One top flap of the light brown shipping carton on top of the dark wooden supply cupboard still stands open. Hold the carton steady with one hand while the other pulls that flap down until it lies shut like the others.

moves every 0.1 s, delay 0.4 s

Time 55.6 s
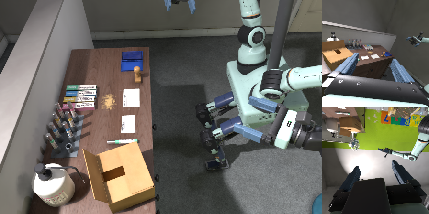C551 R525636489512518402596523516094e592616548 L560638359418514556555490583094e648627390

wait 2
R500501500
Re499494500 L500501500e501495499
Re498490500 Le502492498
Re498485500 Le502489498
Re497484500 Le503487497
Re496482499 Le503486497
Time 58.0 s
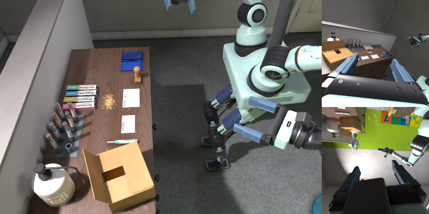C551 R525636489511518402596523515094e582587547 L560639359418514556555490583094e650607384

hold
hold
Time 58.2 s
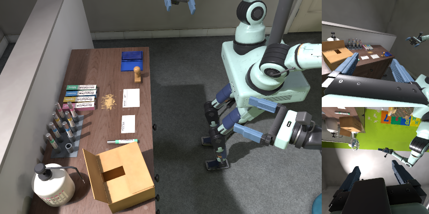C551 R525636489512518402596523515094e581585547 L560638359418514556555490583094e649605384

hold
hold
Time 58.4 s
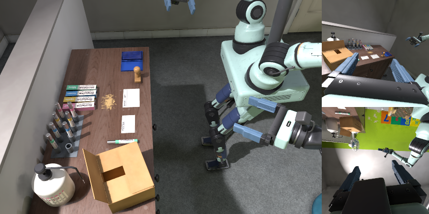C551 R524636489511518402596523515094e580583547 L559638359418514556555490583094e649605383

hold
R498503494501500503472 L495499499500498499460
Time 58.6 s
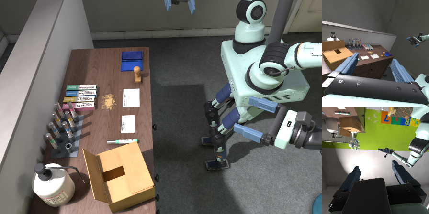C551 R525636489512518402596523516094e580583547 L560638359418514556555490583094e649605383

R495508486501500506500 L488499497499495497460
R489517470502500512500 L476499494499489494460
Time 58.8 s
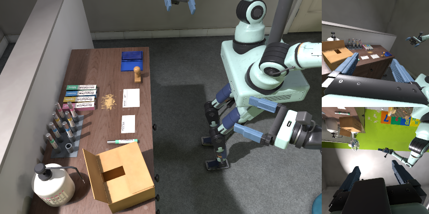C551 R525636489512518402596523516094e580583547 L560638359418514556555490583094e649605384

R483524456504501518500 L464499491498484491460
R480530446505501522500 L456500489498481489460
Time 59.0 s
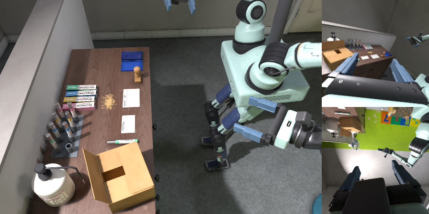C551 R525636489512518402596523516092e580583547 L560638359418514556555490583094e649605384

R479531443505501523500 L453501487497480489482
R479532442505501524500 L451503486497480489500
